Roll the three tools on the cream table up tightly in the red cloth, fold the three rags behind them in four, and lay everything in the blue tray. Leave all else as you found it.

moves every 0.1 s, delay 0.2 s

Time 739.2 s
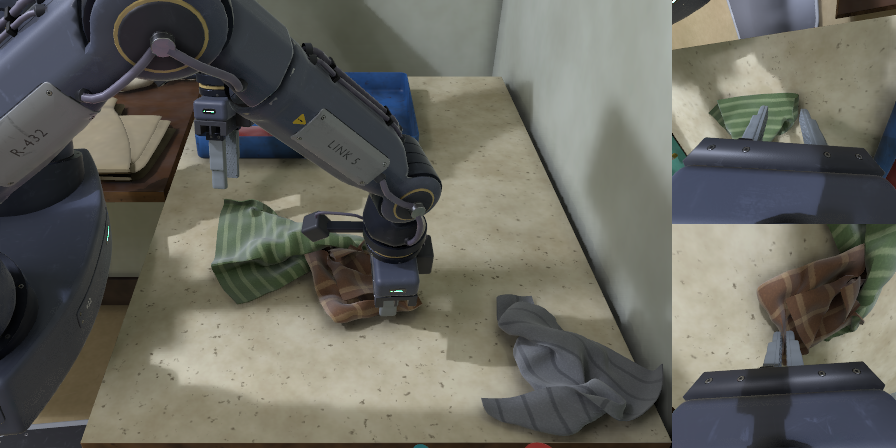C536 R517650408500597524496476597006e470538364 L460639464499597476523524594046e422518499

L500496490504516496500
L500495490504516497500
L500495490504516497500
L500496489504517497500
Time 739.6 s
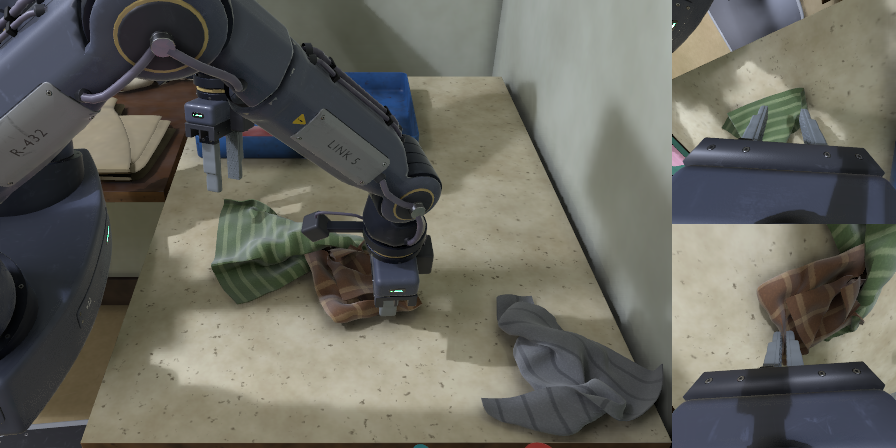C536 R517650408500597524496476597006e470538364 L460638460499598482545517588046e423517496

L500498489504517497500
L500499488504517497500
L500501488503517498500
L499503487503517499500
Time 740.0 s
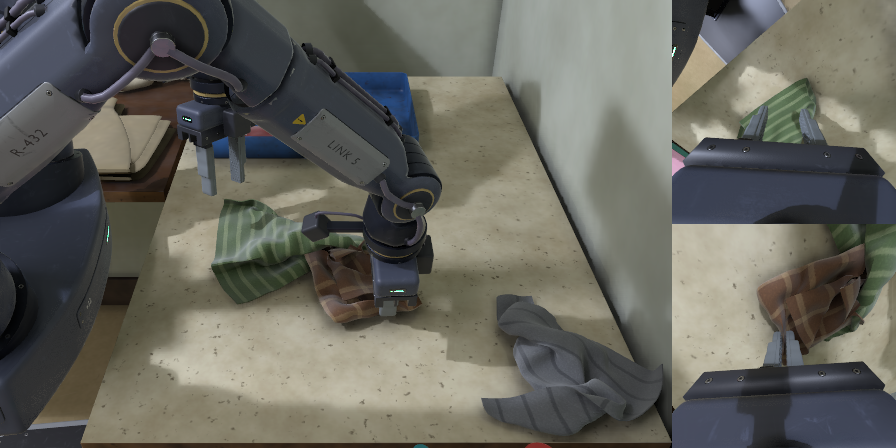C536 R517650408500597524496476597006e470538364 L461637456499599488565510575046e425516493

L500504487503517499500
L500504486502518498500
L499505486502518499500e514506495
L499505486503518499500e515507494
